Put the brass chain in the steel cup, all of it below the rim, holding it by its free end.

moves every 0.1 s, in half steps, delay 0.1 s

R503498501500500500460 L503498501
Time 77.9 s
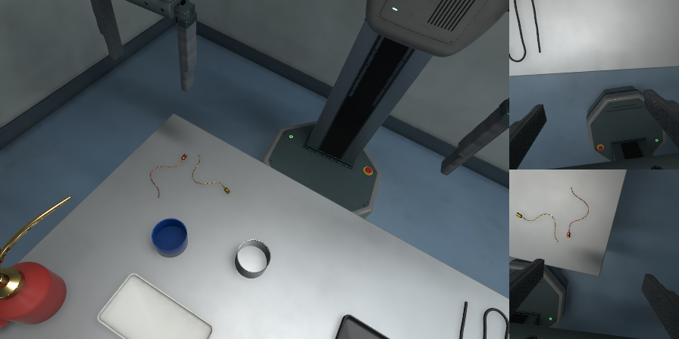C557 R471595355500600500409500542128e461539439 L602588303500600500409500542128e686534301

R510502498500498500460
R519508494500494500460
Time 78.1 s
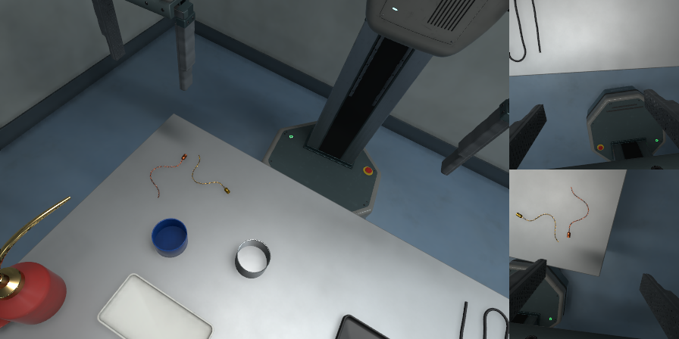C557 R471595355500600500409500542107e461539439 L602588303500600500409500542128e686534301

R540524482500484500460
R561542471500476500460
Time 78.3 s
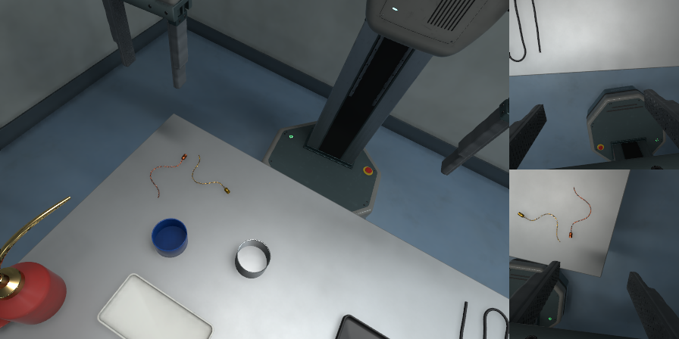C557 R472596354500600500409500541073e461539438 L602588303500600500409500542128e686534301

R574564465500468500462
R573578463500466500500
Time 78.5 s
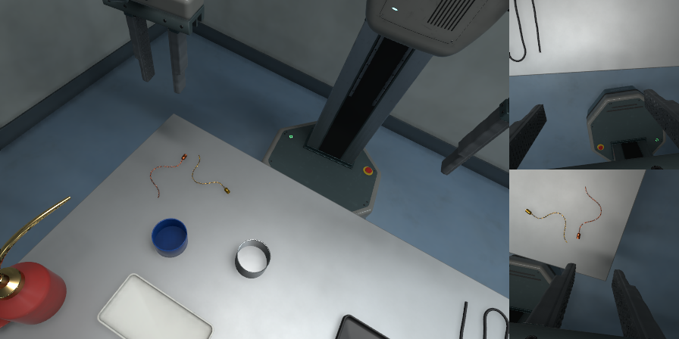C557 R477600351500600500406500533033e461540436 L602588303500600500409500542128e686534301

R565592469500464500500
R554600474500464500500e506538456
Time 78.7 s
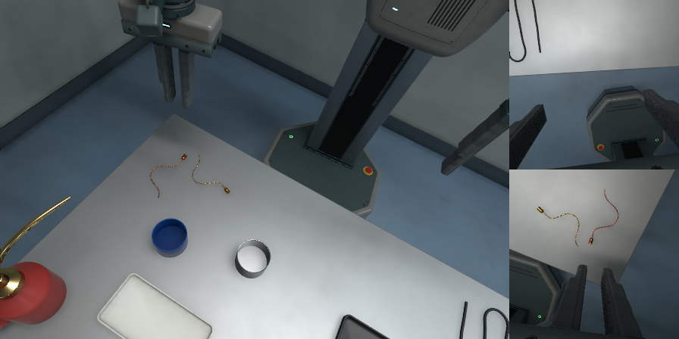C557 R483607348500600501403500523020e462542431 L602588303500600500409500542128e686534301

R542606481498464501500e506538464
R531610486497464499500
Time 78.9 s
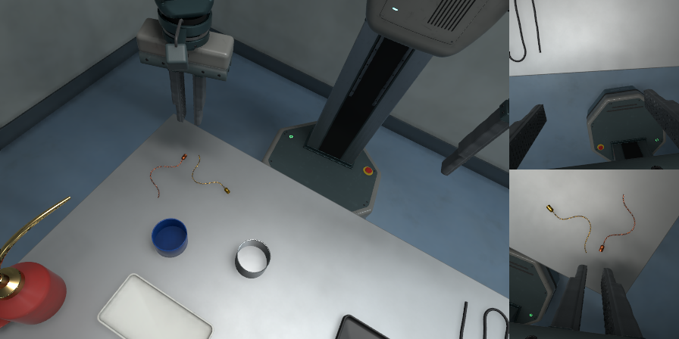C557 R488616346500600501401500513020e462546428 L602588303500600500409500542128e686534301

R523604492497466499500
R514590496500472500500
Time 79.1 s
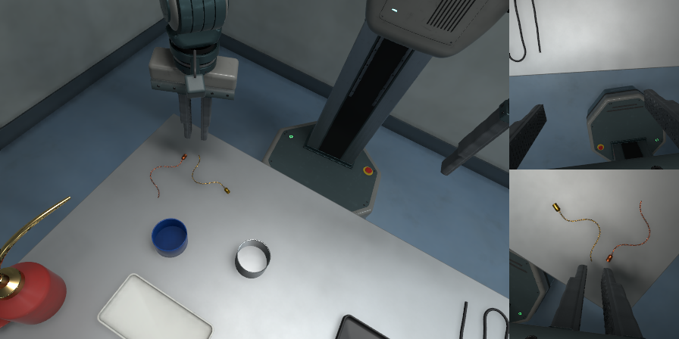C557 R490626345500600500400500502020e462549425 L602588303500600500409500542128e686534301

R508566499500478500500
R504544500500486500500
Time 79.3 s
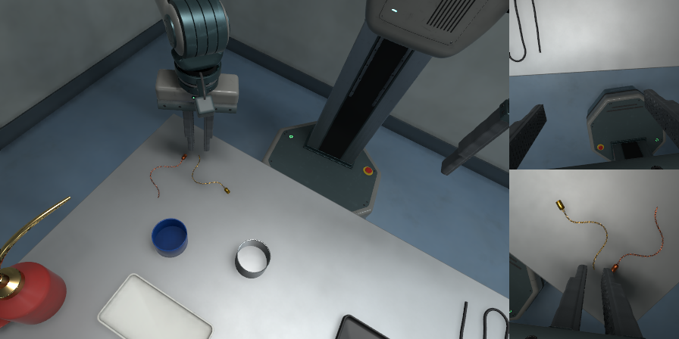C557 R491633344500600501400500493020e463553424 L602588303500600500409500542128e686534301

R503524501498492501500
hold
